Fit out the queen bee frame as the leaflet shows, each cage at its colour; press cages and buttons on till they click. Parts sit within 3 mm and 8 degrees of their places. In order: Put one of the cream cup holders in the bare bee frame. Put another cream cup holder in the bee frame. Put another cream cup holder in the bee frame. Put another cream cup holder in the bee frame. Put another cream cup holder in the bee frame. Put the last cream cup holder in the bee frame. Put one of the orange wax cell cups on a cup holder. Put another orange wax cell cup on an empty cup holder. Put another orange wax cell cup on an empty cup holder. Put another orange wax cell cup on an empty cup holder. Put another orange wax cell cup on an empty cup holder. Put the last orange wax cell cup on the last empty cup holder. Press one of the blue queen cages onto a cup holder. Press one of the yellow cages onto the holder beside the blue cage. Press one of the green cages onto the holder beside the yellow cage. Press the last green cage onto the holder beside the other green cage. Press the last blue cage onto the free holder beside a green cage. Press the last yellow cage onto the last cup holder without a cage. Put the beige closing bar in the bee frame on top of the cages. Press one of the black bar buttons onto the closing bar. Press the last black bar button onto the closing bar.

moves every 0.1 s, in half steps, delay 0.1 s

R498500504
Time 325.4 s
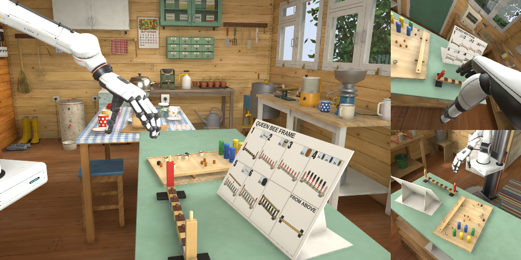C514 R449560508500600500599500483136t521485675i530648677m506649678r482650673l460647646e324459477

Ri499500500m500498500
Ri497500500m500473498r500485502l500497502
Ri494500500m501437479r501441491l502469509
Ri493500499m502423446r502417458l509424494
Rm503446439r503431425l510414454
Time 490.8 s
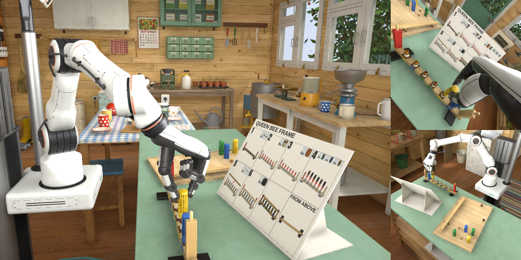C514 R495586442501600499588500547008t522545676i522584678m509564589r485561579l469560572e403501502

R497516502
R498516501
R498514501
hold
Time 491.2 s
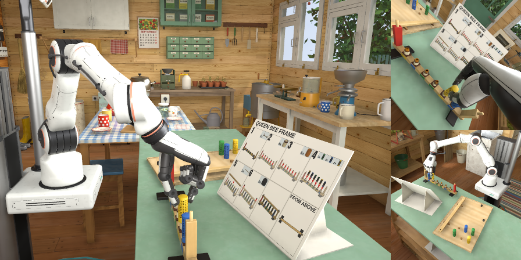C514 R495589442501600499588500547008t522545676i522584678m509564589r485561579l469560572e404501502

hold
hold
R497508502
R497518502
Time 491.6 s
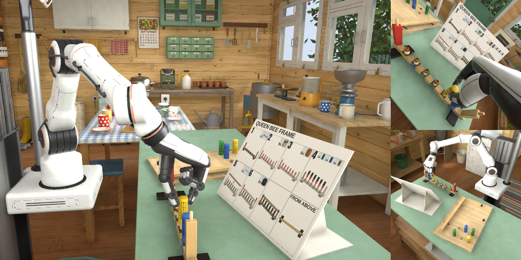C514 R495590442501600499588500547008t522545676i522584678m509564589r485561579l469560572e404501502

R497520502
R498514501
R498508501
R498506504
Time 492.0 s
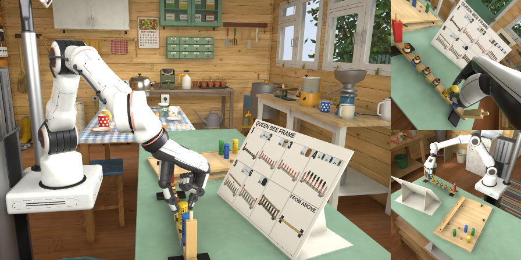C514 R495594442501600499588500547008t522545676i522585678m509564589r485561579l469560572e404502501

R497504502
hold
hold
R497504502
R497506502
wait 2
R497500502
R497496502
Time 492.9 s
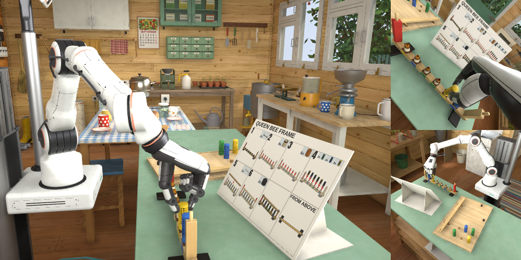C514 R495594442501600499588500547008t522545676i522585678m509564589r485561579l469560572e404502501

R497496502
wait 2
R498496501t501508498i501492498
Rt500499500i500499500
R497496502500502500500i500501500
Rt500499500i500501500
Rt500499500i500502500
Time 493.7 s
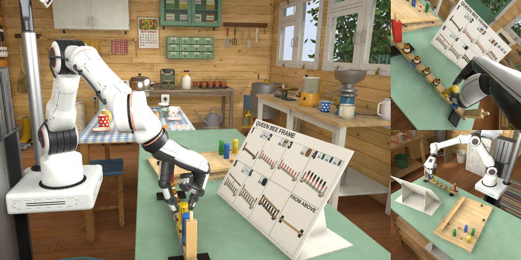C514 R495593442501600500589500546011t521543676i522587678m509564589r485561579l469560572e404502501

R498496501t500497500i499502500
R499484503t500493500i499509499m500499506r500500504l501498505
R501472509r500498505l500499505
R505462527t500497500i500506500m500498511r500497510l502496506
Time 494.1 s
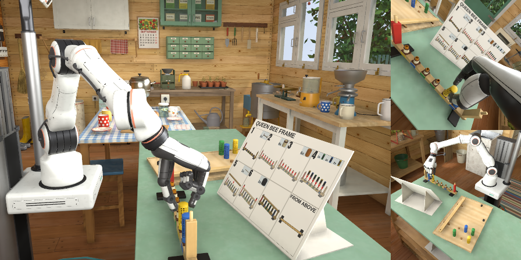C514 R495590442501600500589499546020t521537676i521595677m509563594r485560583l469558576e404501502

R511458548m500500506l501498506
R519460573m499501506r500500505l500500504
R526468590m500500503r500500503l500500504
R529474600m500500503r500500503l501499503
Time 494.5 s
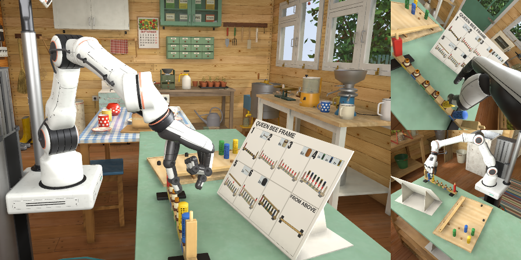C514 R499582457501600499589500546022t521537676i522597678m509562601r486558591l469557582e401496511

R530478601m500500503l501499503
R532484600m500500503r500499502
R532488600
R534490604r500500501
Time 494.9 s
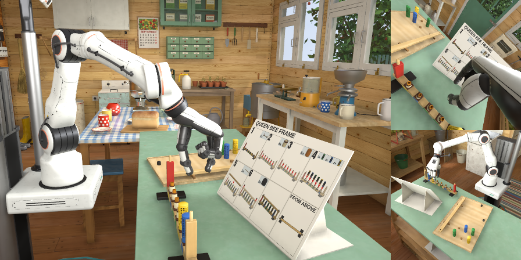C514 R507579479500600499589500546021t521537676i522597678m509562605r486557594l470556584e398492521

R533490602
R534492604
R535494601
R536498603
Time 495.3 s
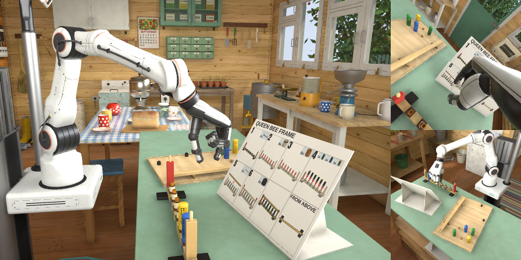C514 R514578501500600499589501546021t521537676i522597678m509562605r486557594l470556585e397490528

R537498602
R537498602
R539500601
R539502601
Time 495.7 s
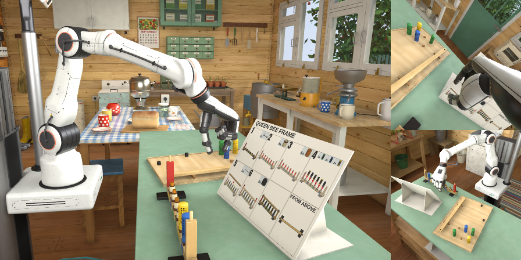C514 R523578523500600499589501546021t521537676i522597678m509562605r486557594l470556585e398490533

R539502601
R539502601
R540504598
R541506599
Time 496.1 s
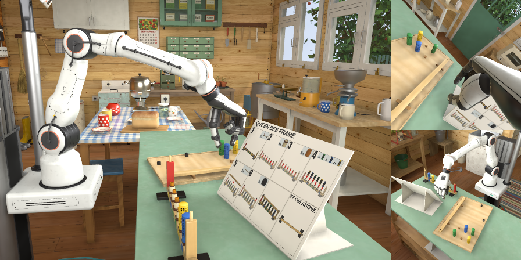C514 R532578544499600499589501546021t521537676i522597678m509562605r486557594l470556585e404491537

R541508599
R544508600
R545510599
R541514597
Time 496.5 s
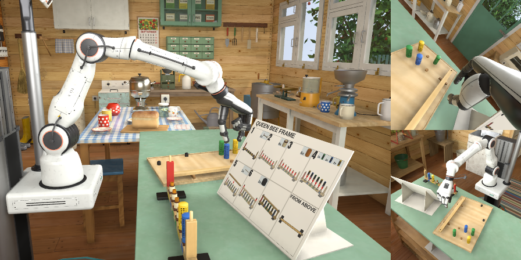C514 R541580566499600499589501546021t521537676i522597678m509562605r486557594l470556585e412495543

R541514597
R543516596
R546520596
R544524593
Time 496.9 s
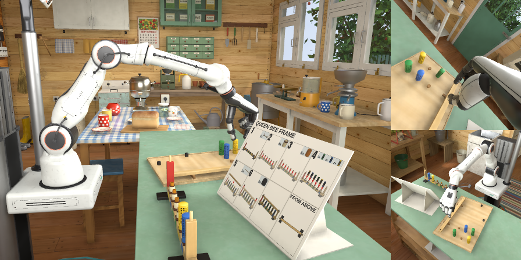C514 R551584587499600499589501546021t521537676i522597678m509562605r486557594l470556585e423502550

R540528583
R533530569
R526532552
R515528531
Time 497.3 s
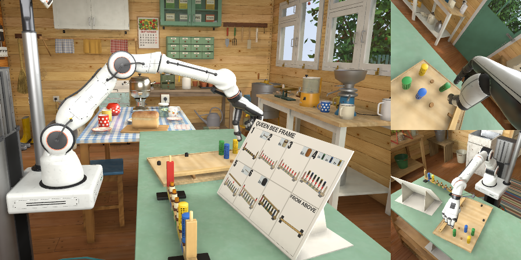C514 R559590603499600499589501546021t521537676i522597678m509562605r486557594l470556585e432510557

R505524516
R500514504
hold
R498502501
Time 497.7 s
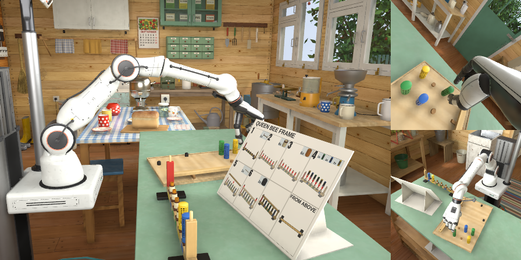C514 R560594605500600499589500546021t521537676i522597678m509562605r486557594l470556585e433512558

hold
hold
R501514502
R504528502501500502500
R502534503
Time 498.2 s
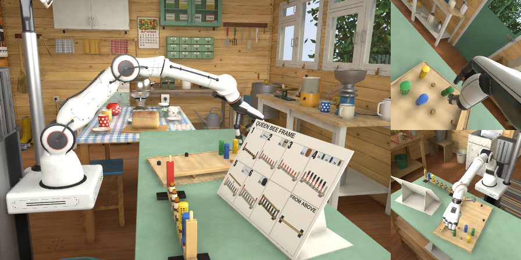C514 R560596605500600500589500546021t521537676i522597678m509562605r486557594l470556585e434513558

R499526503
R499518503
R498516501
hold
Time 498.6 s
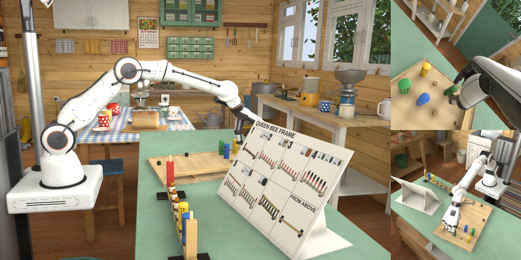C514 R561601605499600500589501546021t521537676i522597678m509562605r486557594l470556585e436514558

hold
hold
hold
R497500502t500501501i500497500
R498500504t500503501i500495500
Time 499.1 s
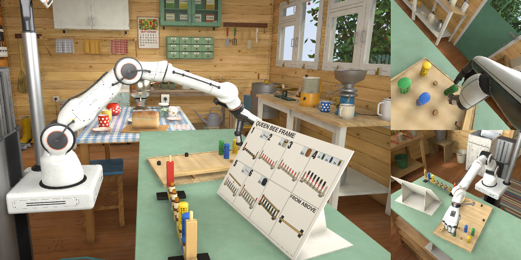C514 R561602605499600500589500546021t521537676i522597678m509562605r486557594l470556585e436514558

R498498504t500504500i500495500
Rt500506500i500495500
R497498502500502500500t500505500i500495500
Rt500504500i500494500
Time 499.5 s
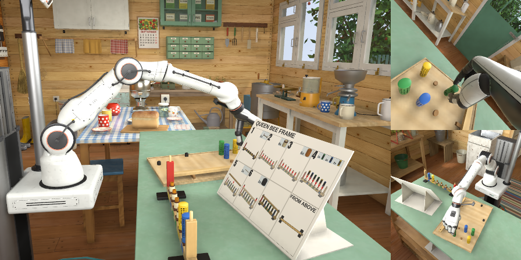C514 R561602606499600500589500546013t521542677i522591678m509562605r486557594l470556585e436514558

Rt500505500i500494500
Rt500502500i500499500
R497486502t500506498i501494498m500500499r500500499l501500499
R496472498t501513496i502487496m500500496r500500496l501500496
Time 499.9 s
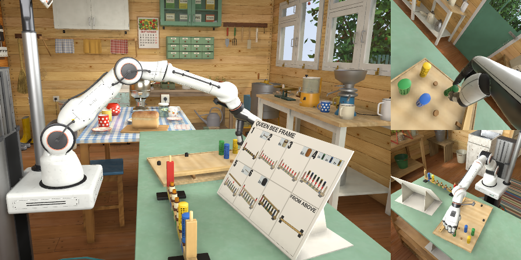C514 R561601606499600500589501545009t521544677i522588679m509562605r486557594l470556585e435514558

R490458487t502518494i503482494m500499495
R482454471t502517495m500500495r500500496l501501496
R471452445t502517495m500500495r500500496l501501496
R460456424m500500496r500501496
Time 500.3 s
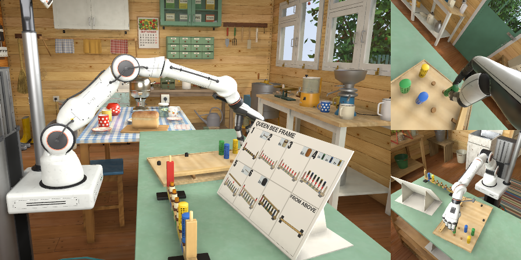C514 R558592601500600500589500545006t521546676i522586678m509562599r486557589l470557580e430508555

R453464414m500500496r500501496l500501497
R452468408i502483494m500500496r500501496l500501497
R451474406
R451476406m500500496r500501496l500501497
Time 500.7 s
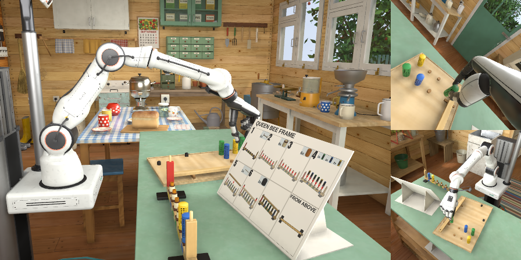C514 R549585581501600501589499545007t521546676i522586678m510562594r486558584l470558576e418499546

R451480403
R451482403m500501497r500501497l500501498
R450484401m499502498r499502498
R450484404
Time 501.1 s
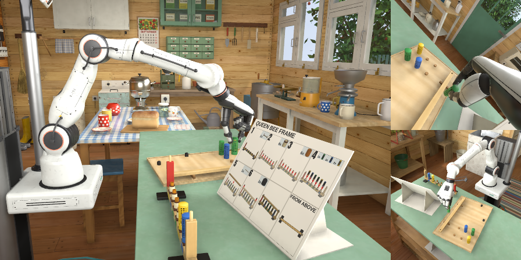C514 R539580560501600501589499545007t521546676i522586678m510563590r486559580l469559573e408493540

R449486402
R450488401
R451490403
R451492403
